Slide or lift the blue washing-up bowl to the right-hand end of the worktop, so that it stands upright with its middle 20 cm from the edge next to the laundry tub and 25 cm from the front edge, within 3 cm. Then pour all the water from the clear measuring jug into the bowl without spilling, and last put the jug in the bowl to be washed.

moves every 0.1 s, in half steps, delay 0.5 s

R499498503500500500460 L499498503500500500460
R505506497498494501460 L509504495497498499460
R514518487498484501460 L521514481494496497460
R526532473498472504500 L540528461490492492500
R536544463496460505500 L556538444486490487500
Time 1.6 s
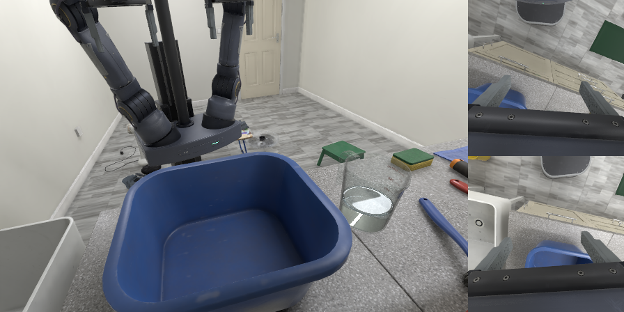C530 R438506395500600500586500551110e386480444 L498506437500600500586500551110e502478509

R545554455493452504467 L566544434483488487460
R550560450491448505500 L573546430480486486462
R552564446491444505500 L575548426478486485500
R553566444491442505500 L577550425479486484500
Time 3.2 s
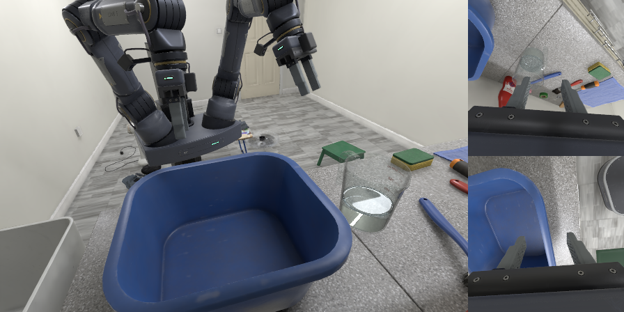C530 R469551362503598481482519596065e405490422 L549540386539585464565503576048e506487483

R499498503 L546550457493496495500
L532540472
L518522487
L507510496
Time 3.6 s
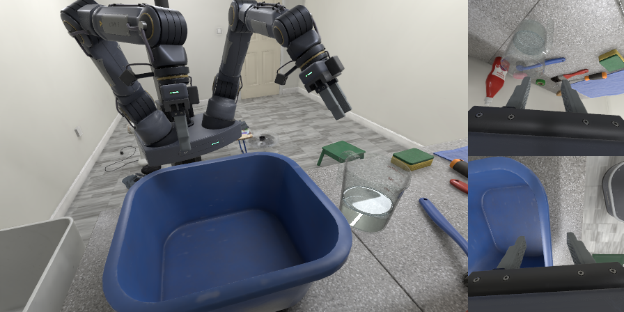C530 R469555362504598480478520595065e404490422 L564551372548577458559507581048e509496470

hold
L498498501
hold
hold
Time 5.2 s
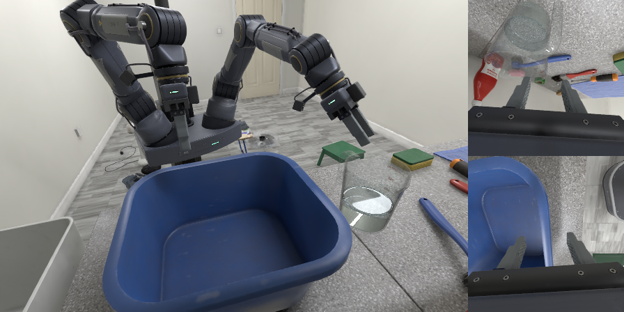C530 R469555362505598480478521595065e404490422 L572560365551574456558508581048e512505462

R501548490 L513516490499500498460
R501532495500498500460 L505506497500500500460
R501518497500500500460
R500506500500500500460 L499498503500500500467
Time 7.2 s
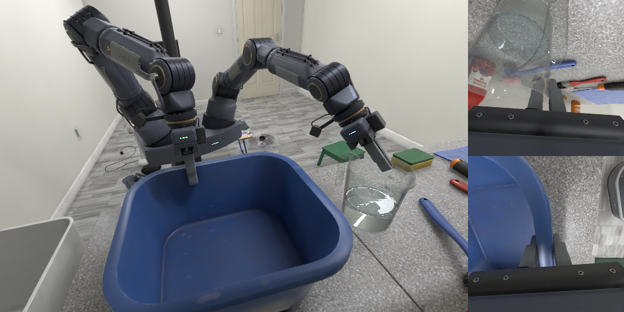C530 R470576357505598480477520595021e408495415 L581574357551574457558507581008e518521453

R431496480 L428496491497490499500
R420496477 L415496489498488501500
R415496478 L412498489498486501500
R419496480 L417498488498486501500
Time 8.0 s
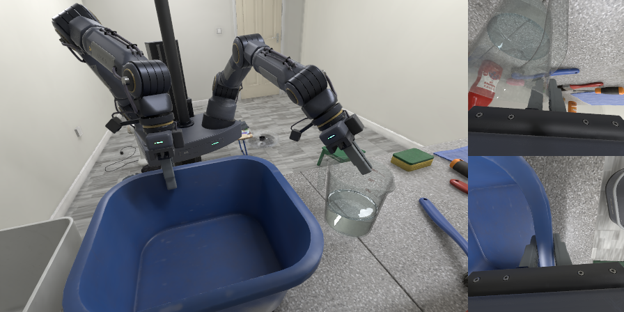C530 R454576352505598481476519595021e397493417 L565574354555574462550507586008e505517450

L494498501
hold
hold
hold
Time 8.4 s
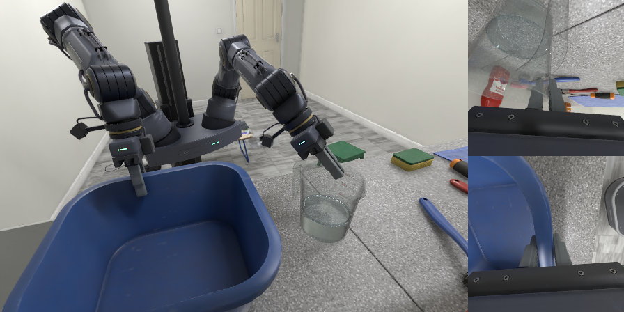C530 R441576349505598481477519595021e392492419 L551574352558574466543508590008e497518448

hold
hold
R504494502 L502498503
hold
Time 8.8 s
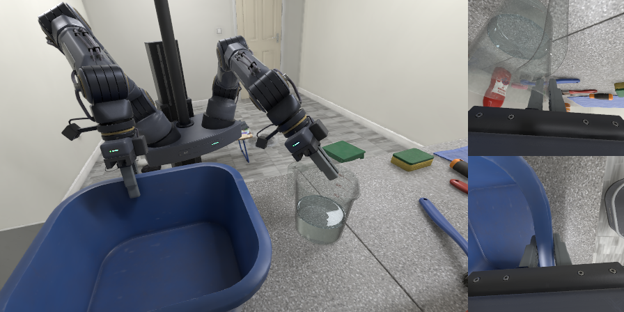C530 R440576348505598481477519595021e392492419 L550574352558574466543507590008e497518447

hold
hold
R501494502497500499540 L502498503497500499540
R501494502497500499540
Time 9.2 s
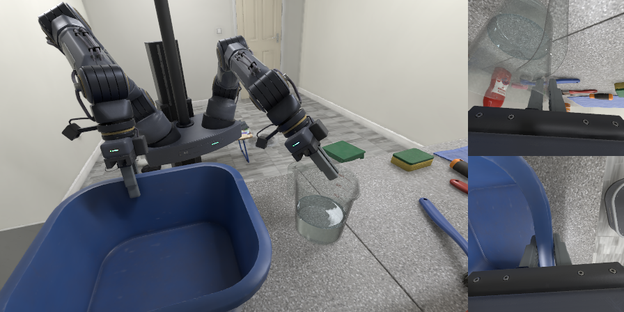C530 R440576348505598481477519595021e392492419 L550574352558574466543507590008e497518447

R501494502496500500540
R501496502496500500540
R499496503497500499539
hold
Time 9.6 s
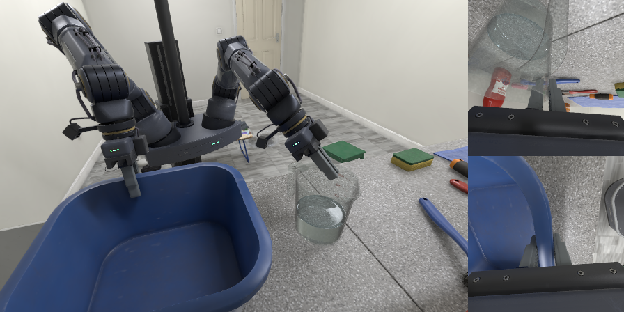C530 R440575348505598481478519596021e392492419 L550574352557574466543508590008e497518448

hold
hold
R500496504 L498496504
R500480507 L487482510
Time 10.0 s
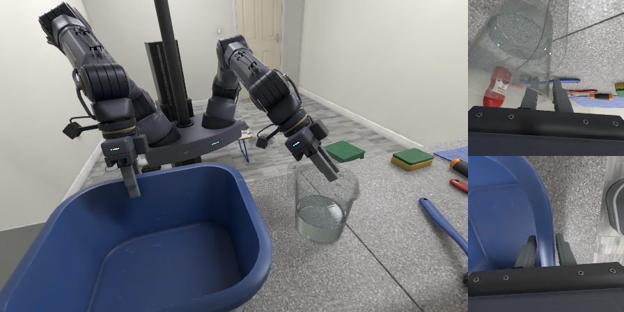C530 R440575348505598480477521595045e392492419 L550574352558574466543508590036e497518448

R500458512 L474464520
R498432517 L461444532
R500416521500502500500 L455432545
R520412526501508497500 L470436571
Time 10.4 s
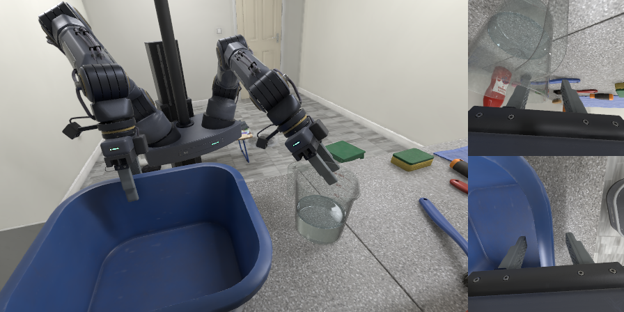C530 R440575348505598480478521595062e391492419 L550574352558574465543508590048e497518448

R547420528503516494500 L492450593
R577444529503526489500 L515464609
R597476527504534486500 L525474610
R609496524505538485500 L530478615
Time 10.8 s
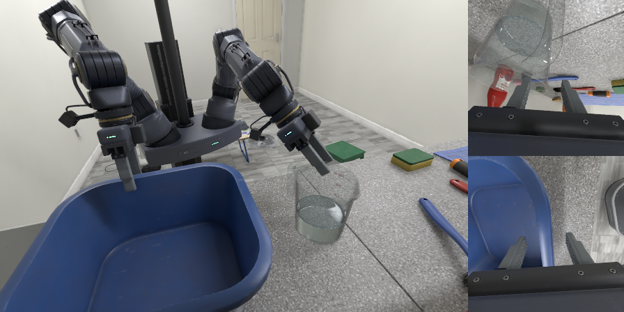C530 R440565350505598480478521595062e390489424 L544566356558574465543509590048e492507454

R608502523505538485500 L530478615
R611502523504540484500 L531478616
R611500523503540482500 L530478615
R607500521502538483500 L529478613
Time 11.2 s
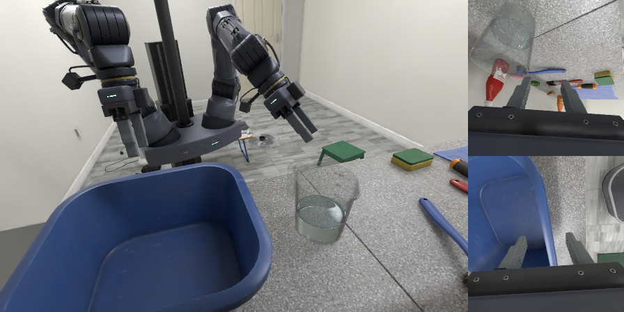C530 R451551356508598481493520598062e395488425 L543556375558574465543509590048e490491472

R606502519500538484500 L531478612
R607502521499538482500 L531478612
R609502520497540483500 L529478613
R605500517495540484500 L528478611
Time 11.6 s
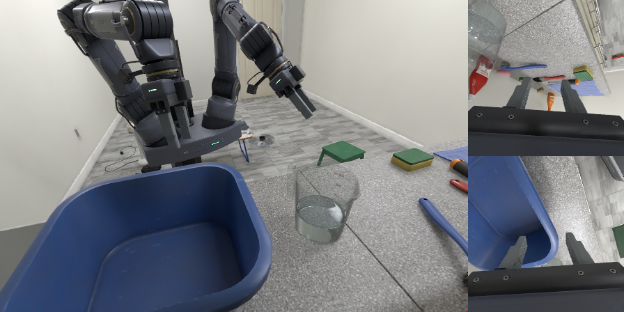C530 R474552360513597481522515596062e407490421 L549552399558574465543509590048e494481493

R608502518494540482500 L529478613
R606506515493540481500 L528478607
R602516508493544481500 L524480597
R586532496493544481500 L519484572
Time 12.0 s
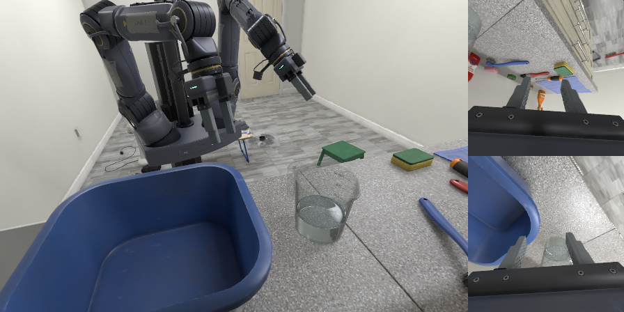C530 R496552364519595477549511586062e422494421 L555547422558574465544509590048e501477516

R565544485493540483500 L513486550
R534542478493530488500 L505490525502498499500
R514532480495520491500 L499494510
R501516490
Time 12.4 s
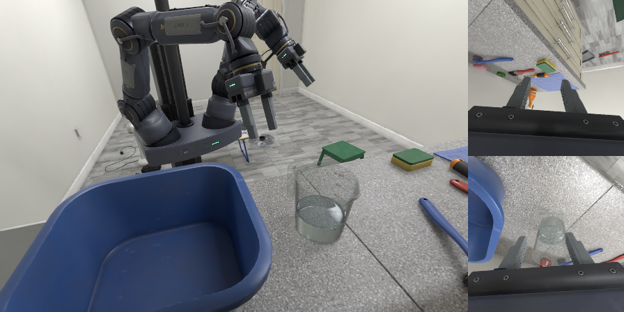C530 R519553368522592468573506568062e439500425 L561543444557574465544509590048e515485543

hold
hold
hold
hold
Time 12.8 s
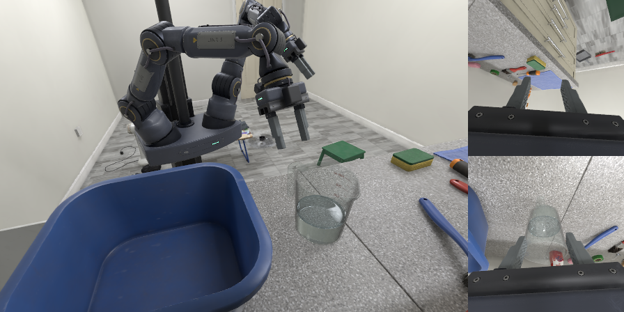C530 R531562365521588458589501546062e449507426 L563542453558574465543509590048e518489550

R497498499
L496498500
L494498497
hold
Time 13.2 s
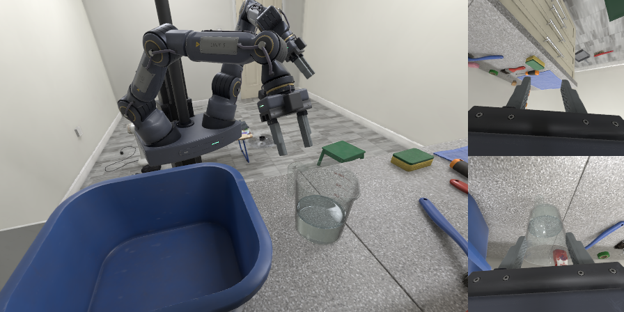C530 R531563364522588457590500545062e449507426 L563542453558574466543508590048e518489550

hold
hold
R493504495500496500500
R488510488500490500500
R490528478500490500500
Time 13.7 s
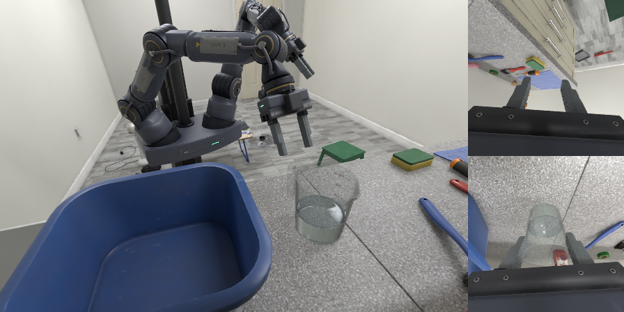C530 R531563364522588457590500545062e450508426 L563542452558574466543508590048e518488550

R497546471500492500500
R508556470499494498500
R512552472
R509542481
R505528485500500500460
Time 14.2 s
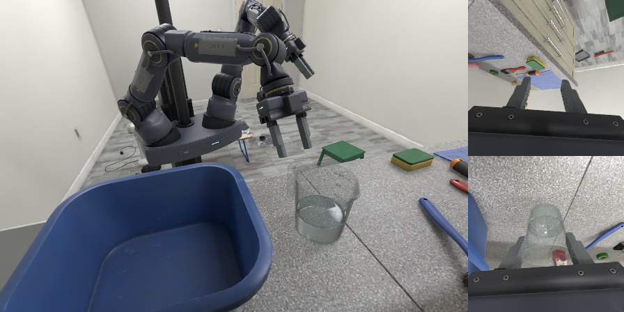C530 R530565362523588458587500548062e448508424 L563541453558574466543508590048e518488550

R502516492500500500460
R499506498500500500460
R497500499
hold
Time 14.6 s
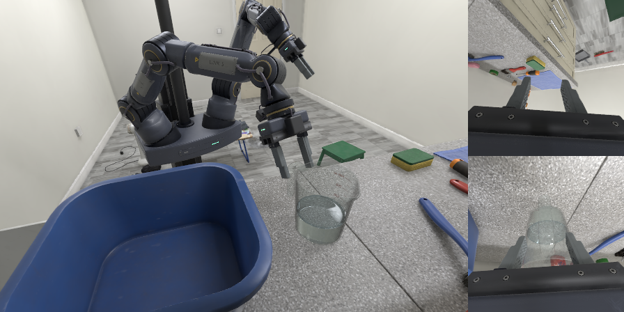C530 R532576356525587459586500551062e451515420 L563542452558574466543508590048e518488550

R497498499500500500460
R498498501500500500463
hold
R497498502
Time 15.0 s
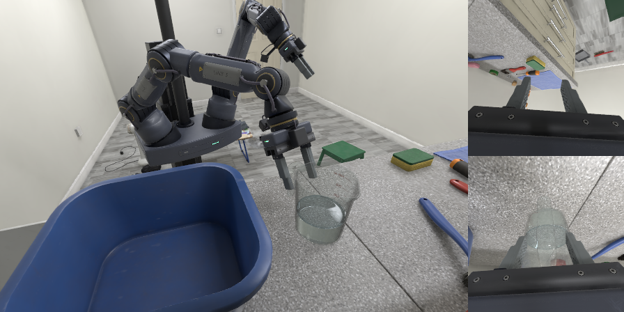C530 R533580354525588459586500551059e452517419 L563542452558574466543508590048e518488550

hold
hold
hold
hold
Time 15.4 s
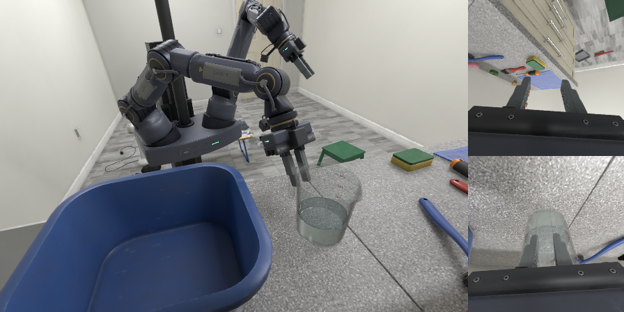C530 R533580354525588459586500551022e452517419 L563542452558574466543508590048e518488550

hold
R493500500
R493502500
hold
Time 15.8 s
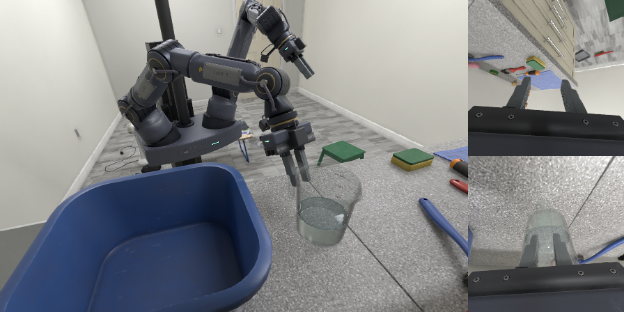C530 R533580354525588459586500551022e452517419 L563542452558574466543508590048e518488550

hold
R495488499
R495474499
R497456499
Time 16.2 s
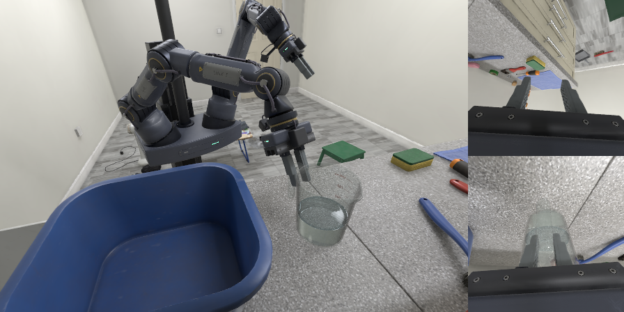C530 R533580354525588459586500552022e452517419 L563542453558574466543508590048e518488550

R500446500
R501446502
R498458501
R498476501496500498500
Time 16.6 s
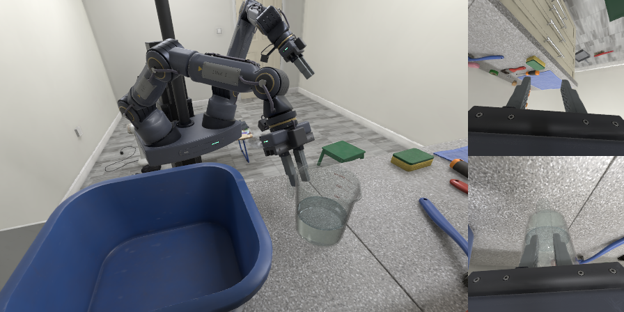C530 R532579354524588460586500551022e452517419 L563542452558574466543508590048e518488550

hold
hold
hold
R498494501496500498500
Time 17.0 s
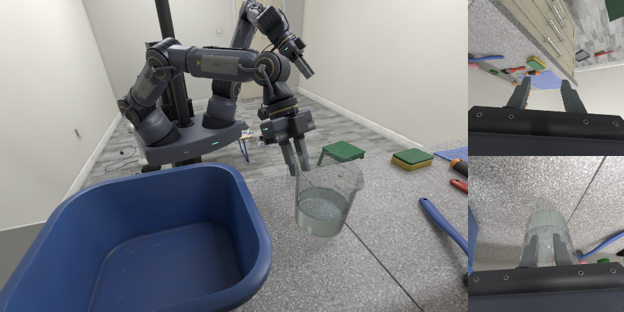C530 R532570354524588460586500551022e452516420 L563541452558574466543508590048e518489550

R494486501496504498500
R487470501496508498500
R476448502496512498500
R465430504496518498500
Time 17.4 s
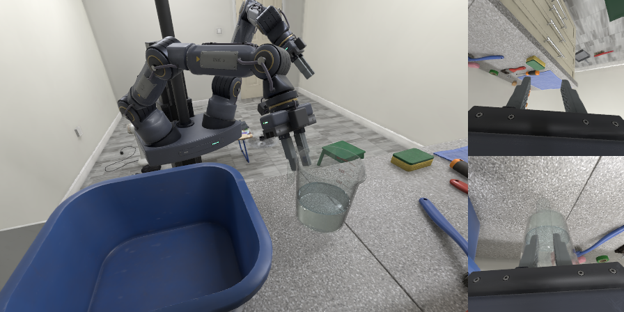C530 R532569354524588459586500551022e451515420 L563542452558574466543508590048e518488550

R452414505496524498500e479468508
R440404505499528498500e476468507
R427404501502532496500e475468508
R419410501507534496500e477468509
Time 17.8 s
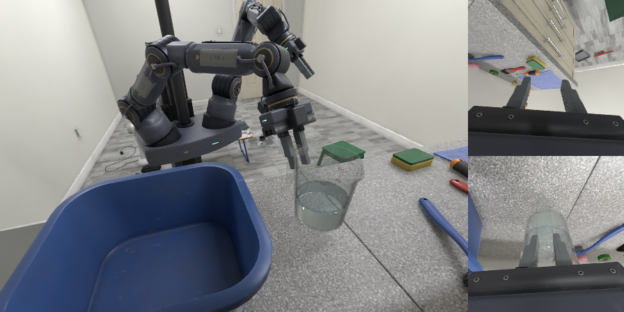C530 R531566354523588458588500548022e450512422 L563542452558574466543508590048e518488550

R415424497510534497500e475472501
R410436492511534496500
R408456489513536495500
R411472487517534493500
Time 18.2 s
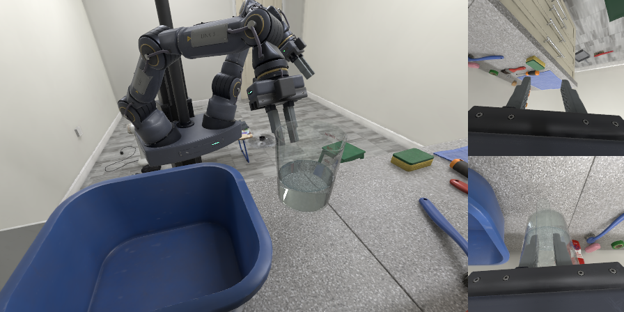C530 R521549355515588455595500531022e445506424 L563542452558574466543508590048e518489550

R415488485517532490500
R420502482519530489500
R429516481521528488500 L497498502
R438526476521528485500
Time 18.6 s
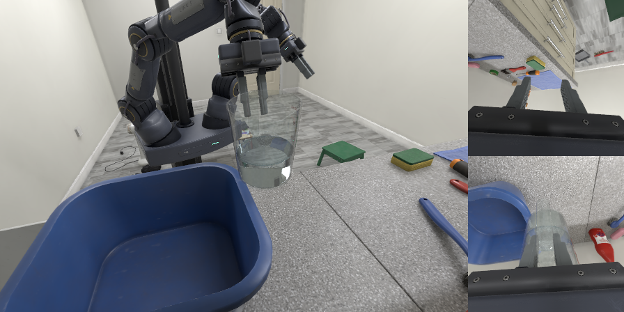C530 R503535354506592461600496507022e439501423 L563541452558574466543508590048e518488550

R445534474522526482500
R453538474522524482500
R459542473521522481500
R465542472520520479500
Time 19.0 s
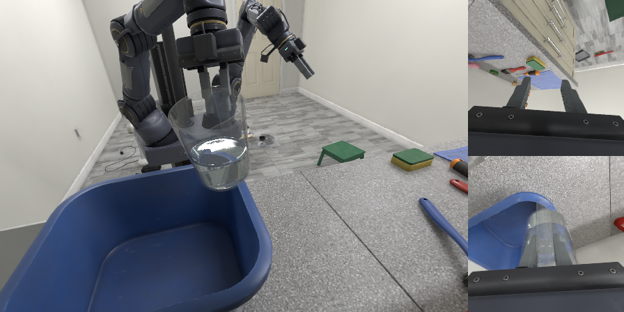C530 R487534351505597474598490483022e429499419 L563541452558574466543508590048e518489550

R468540473524520477500
R470538473524518477500
R474536476523516475500
R476532479520514475500
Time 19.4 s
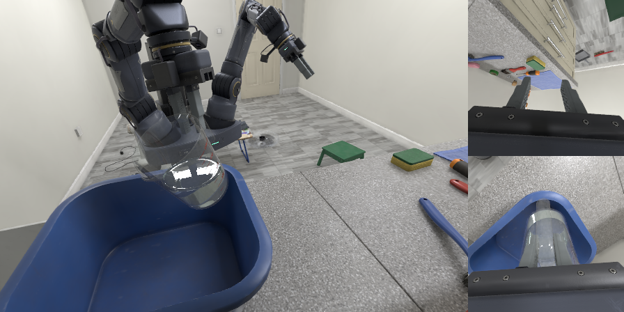C530 R476542345514599491591483462022e421502412 L563542452558574466543508590048e518489550

R477526481518512476500
R482520485514510480500
R484516488512508484500
R487510489512508484500
